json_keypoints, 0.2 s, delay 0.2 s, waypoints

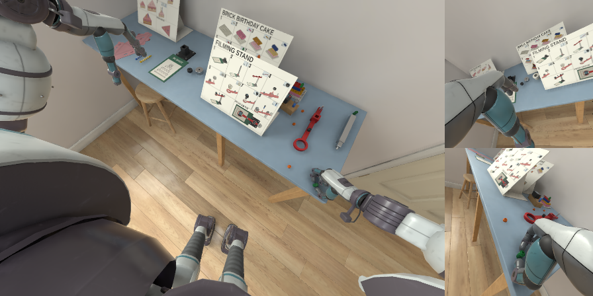R 406 -340 -1, 0 10 -100, 90 43 4, 11, tips 24 36 133, 26 81 135, 9 54 93. L 493 449 347, 0 0 -100, -100 0 0, 119, tips 21 14 152, 30 -130 154, 6 -130 154. Base. Camera 162 19 679, 39 13 -91, 31 -95 0
{"right": {"points": [405.5, -351.8, 118.7, 391.8, -346.9, -1.4, 419.5, -333.6, -0.1], "thumb": [23.8, 36.3, 133.2], "index": [26.1, 80.7, 135.5], "middle": [8.6, 54.1, 93.0]}, "left": {"points": [493.2, 448.9, 466.7, 423.6, 448.9, 346.8, 562.6, 448.9, 346.7], "thumb": [21.4, 13.5, 151.9], "index": [29.9, -129.6, 153.6], "middle": [5.8, -130.1, 154.5]}, "base": [0.0, 0.0, 0.000]}

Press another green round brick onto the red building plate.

{"right": {"points": [404.9, -351.5, 126.9, 391.3, -346.8, 6.8, 419.4, -333.6, 8.2], "thumb": [24.0, 35.2, 133.5], "index": [26.1, 80.6, 135.5], "middle": [8.6, 54.2, 92.3]}, "left": {"points": [493.3, 448.9, 466.6, 423.8, 448.8, 346.6, 562.8, 448.9, 346.5]}, "base": [0.0, 0.1, 0.000]}
